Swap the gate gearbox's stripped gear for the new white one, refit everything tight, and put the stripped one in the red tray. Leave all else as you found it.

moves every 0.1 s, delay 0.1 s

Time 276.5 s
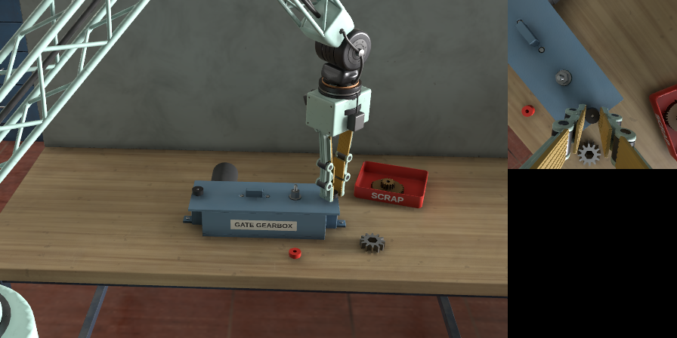C530 R547698567500600500588500548025e475535515

R500500500500541500500
R500500500500541500500
R500500500500540500500
R500500500500541500500
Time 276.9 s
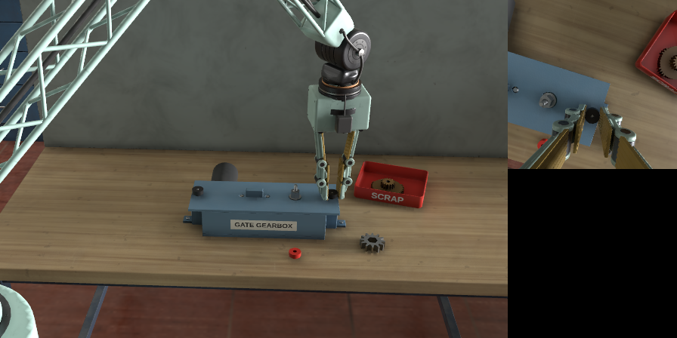C530 R547698567500600500600500497025e475535515

R500500500500541500500
R500500500500540500500
R500500500500535500500
R500500500500528500510
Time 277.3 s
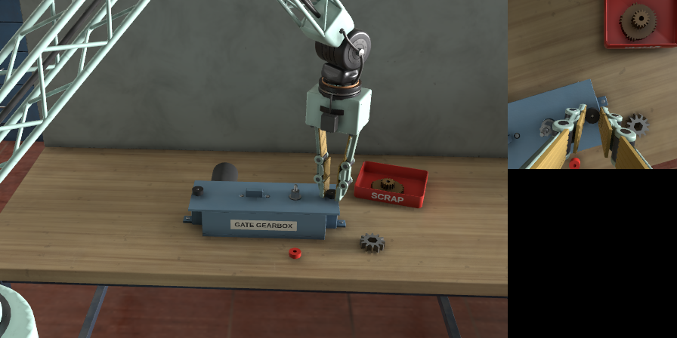C530 R547698567500600500583500444025e475535516

R500500500500517500508
hold
hold
hold
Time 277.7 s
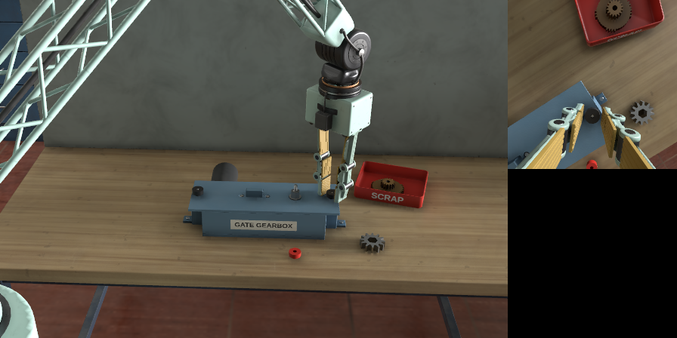C530 R547698567500600500573500432033e475535516

hold
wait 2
R500500500500490500500
R500500500500479500500
R500500500500469500500
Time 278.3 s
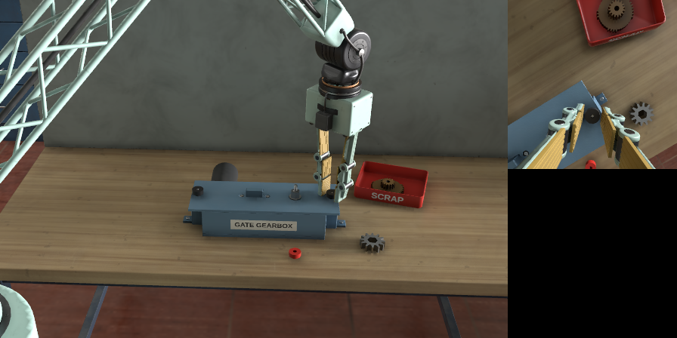C530 R547698567500600500582500443033e475535516

R500500500500462500500
R500500500500458500500
R500500500500458500500
R500500500500458500500
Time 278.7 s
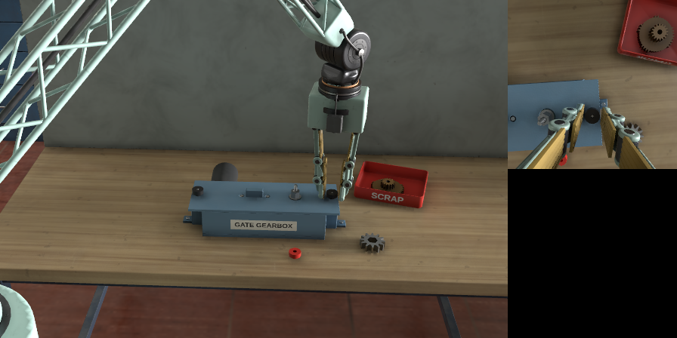C530 R547698567500600500600500491033e475535516

R500500500500458500500
R500500500500458500500
R500500500500458500500
R500500500500458500500
